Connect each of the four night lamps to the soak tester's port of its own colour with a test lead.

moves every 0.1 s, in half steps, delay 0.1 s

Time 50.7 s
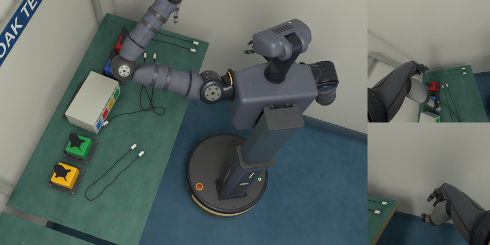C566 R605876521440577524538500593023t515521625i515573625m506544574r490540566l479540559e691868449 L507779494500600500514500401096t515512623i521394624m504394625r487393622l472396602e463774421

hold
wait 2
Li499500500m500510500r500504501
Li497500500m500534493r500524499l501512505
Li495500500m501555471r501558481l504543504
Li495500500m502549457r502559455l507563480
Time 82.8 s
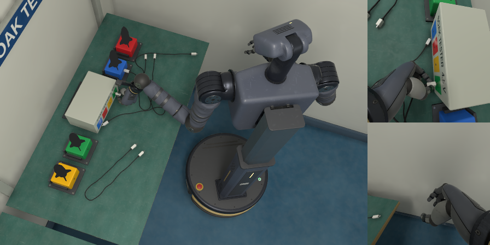C566 R606876520440577524538500593023t515521625i515573625m506544574r490540566l479540559e691868449 L442900460449564557512439579000t514462623i516442625m506455562r490457555l478458550e534878414

L486500513463500510500
L486500513465500511500
L485502515467500510500t505474488i506528486
L486502512480502507500
L485504509
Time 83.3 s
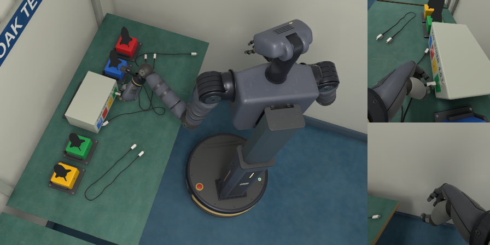C566 R606876520440576524538500593023t515521625i515573625m506544574r490540566l479540559e691868449 L442899461443575533515470594000t514462623i516442625m506455562r490457555l478458550e529878418

hold
hold
L491502507
hold
L491502505t503484494i503518493
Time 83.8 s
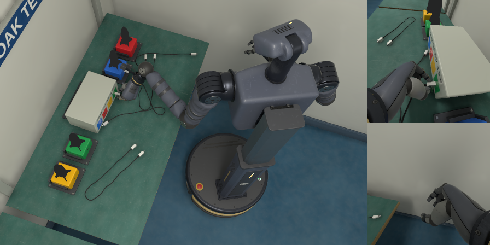C566 R606876520440577524538500593023t515521625i515573625m506544574r490540566l479540559e691868449 L441899461441576529516476596000t513462623i516442625m506455562r490457555l478458550e529877419

L497502503500500500500t501497499i501503499
L499502502t500501500i500499500
L500502500t500502500i500498500
L506496496t500504500i500498500
L519482491500498500500t500507501i499495500m500500502r500501502l500501501e505500489
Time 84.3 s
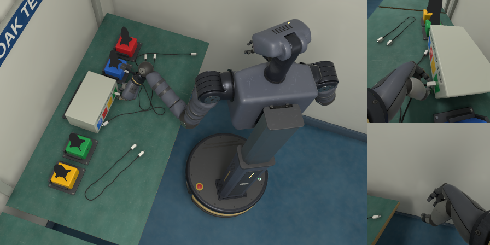C566 R605876521440577524538500593023t515521625i515573625m506544574r490540566l479540559e691868449 L441899461441576529516476596002t513464623i516439625m506455562r490457555l478458550e529878418

L529468482498494499500t501514501i499488500m500503504r500503503l501503503
L536464466496490500500t502512501m500500505r500501505l500501504
L533474449493486501500t502509501m500502505r500501504l500500505
L515494428488478502500i500498500m500500506r500500506l501501505
L491512418484474502500m500500506l500500503e498500475
